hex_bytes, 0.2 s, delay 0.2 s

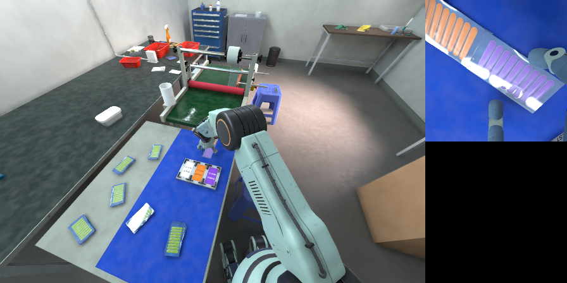R -20 730 566, 11 94 33, -28 34 -90, 119, tips 0 -112 126, 39 23 147, -39 22 147. Base. Head -7 50. Camera 734, 0 77 64, 100 0 0

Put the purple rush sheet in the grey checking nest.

80180B81C80080080029B800800800800800800800800800800800800800800
